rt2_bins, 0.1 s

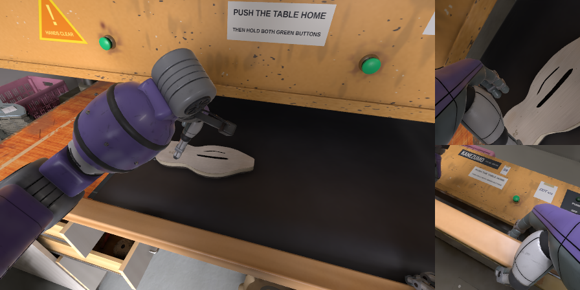R 365 -252 -9, 79 37 -48, 46 16 87, 29, tips 16 29 122, 21 73 126, 4 73 126, -12 72 121. L 537 198 85, 0 37 -93, -100 0 0, 84, tips 15 3 124, 21 -96 126, 4 -96 125, -12 -97 121. Camera 179 23 391, 74 21 -63, 27 -96 0

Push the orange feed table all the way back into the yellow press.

0 136 128 127 128 128 128 217 128 128 128 128 128 128 128 128 128 128 128 128 122 135 138 119 128 128 31 128 128 128 128 128 128 128 128 128 128 128 128
